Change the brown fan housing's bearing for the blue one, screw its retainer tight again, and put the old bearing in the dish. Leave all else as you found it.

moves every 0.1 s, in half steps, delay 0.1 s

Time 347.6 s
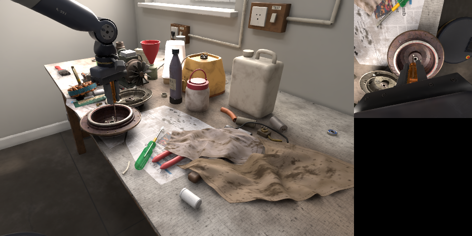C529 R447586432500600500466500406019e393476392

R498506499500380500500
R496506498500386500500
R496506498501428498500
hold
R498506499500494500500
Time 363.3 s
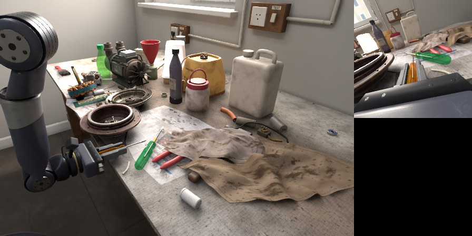C529 R460610397581502558558500419019e430528365

R496514498502500496517
R498506499500500500500
hold
hold
hold
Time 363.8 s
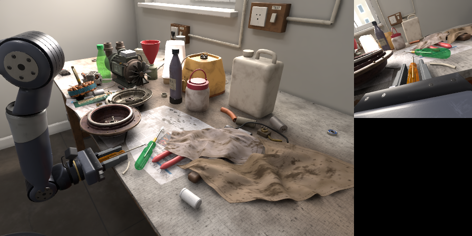C529 R460613397581500558558500419036e431531365

hold
R493478497499500502507
R488456492497500505508
R486442491486500520500
R486442491475500535500
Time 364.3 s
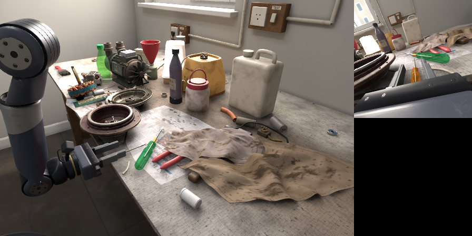C529 R458606396581508558558500419044e429518364

R484442492469498543500
R481448493466496544500
R480452504462490540500
R480458515460482534504
R480470528459470527500
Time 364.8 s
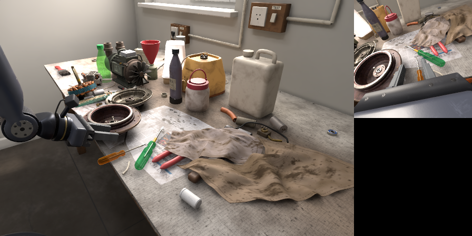C529 R454593396568550553563497422044e410482363

R481482540460462519504
R482492543464460512500
R485496542468460507500
R488498536473464505500
R490498531476468504503
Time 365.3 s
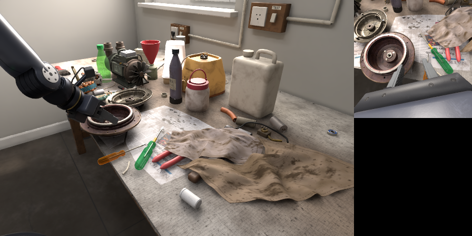C529 R450589406542576550586484452051e393467367

R491498529478472505500
R491496529480472506500
R489496528480472504500
R488498530478470505505
R485496537473464505500
